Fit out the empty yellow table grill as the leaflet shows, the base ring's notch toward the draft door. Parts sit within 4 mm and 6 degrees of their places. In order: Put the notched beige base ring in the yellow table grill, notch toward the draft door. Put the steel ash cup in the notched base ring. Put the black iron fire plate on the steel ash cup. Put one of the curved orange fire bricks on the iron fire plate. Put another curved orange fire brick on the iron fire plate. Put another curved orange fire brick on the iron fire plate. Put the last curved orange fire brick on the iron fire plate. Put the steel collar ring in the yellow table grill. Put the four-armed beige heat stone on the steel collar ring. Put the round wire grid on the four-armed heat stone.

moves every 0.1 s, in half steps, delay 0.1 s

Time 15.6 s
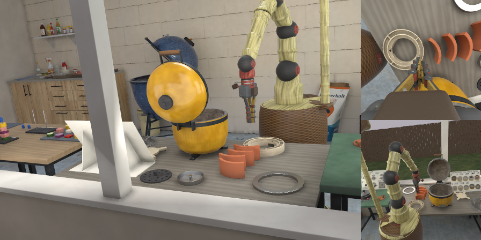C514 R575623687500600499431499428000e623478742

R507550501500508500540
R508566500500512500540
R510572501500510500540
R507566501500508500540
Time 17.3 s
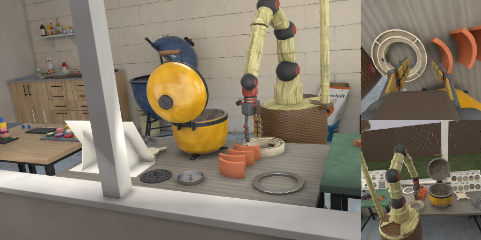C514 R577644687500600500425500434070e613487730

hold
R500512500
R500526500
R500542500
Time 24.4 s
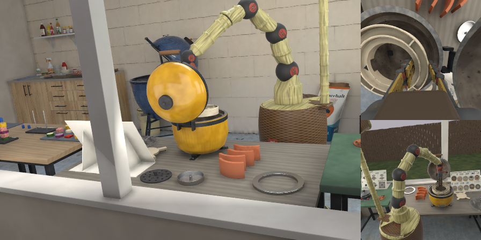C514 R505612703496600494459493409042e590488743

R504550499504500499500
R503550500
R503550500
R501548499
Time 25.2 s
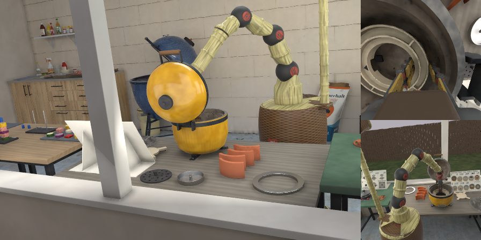C514 R504636701496600493459492409042e580498739

R504530499
R503512500
R504500501
hold
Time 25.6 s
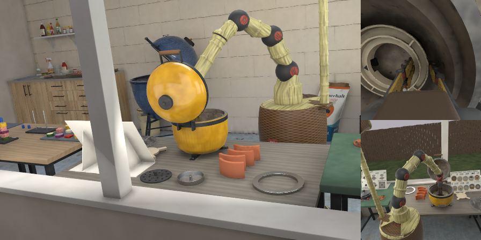C514 R504642701496600493459492409042e578501737

hold
hold
R503490500
hold
R506488497
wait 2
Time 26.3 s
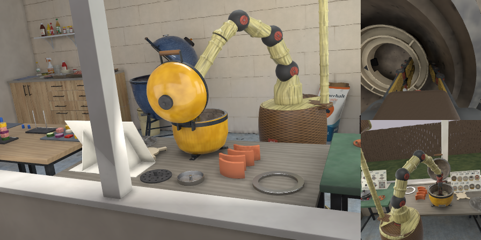C514 R504642701496600494459492409042e578501737

hold
hold
R503494500
R503498500
R503500500
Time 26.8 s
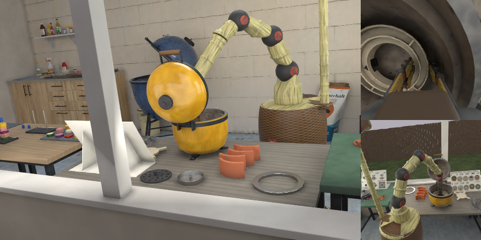C514 R504643701496600494459492409042e578502737

R503500500
R503500500
R504502501
R503502500
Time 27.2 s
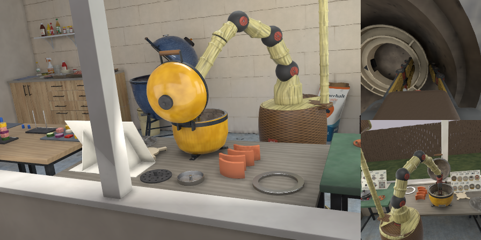C514 R504645701496600494459492409042e577502737

R503500500
R503500500
R503500500
R503502500
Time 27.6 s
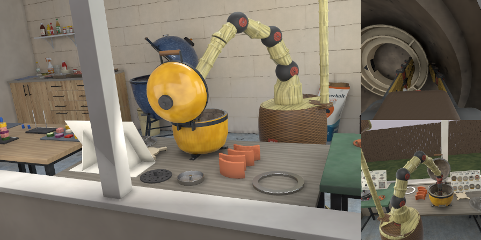C514 R504647701496600493459492409042e576504736

R503502500
R503504500
hold
hold
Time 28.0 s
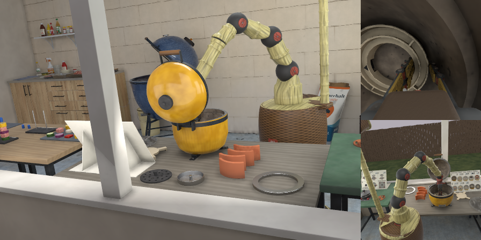C514 R504648701496600494459492409042e575505736

hold
R503490500
hold
hold
hold
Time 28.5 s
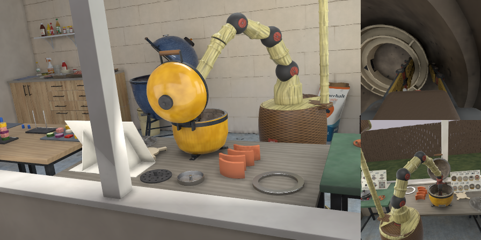C514 R504648701496600494459493409042e575505736

R503490500
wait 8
R503496500500500500510
R503496500500500500506
hold
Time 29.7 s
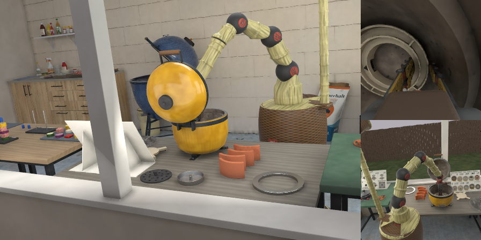C514 R504648701496600493459492409043e575505736

hold
hold
hold
R503494500
R503490497
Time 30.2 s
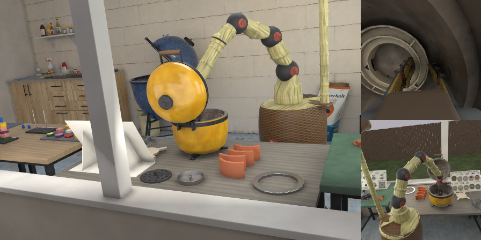C514 R504648701496600494459493409047e575505736

R503484497
R503478497499500501500
R504468499
R506462500
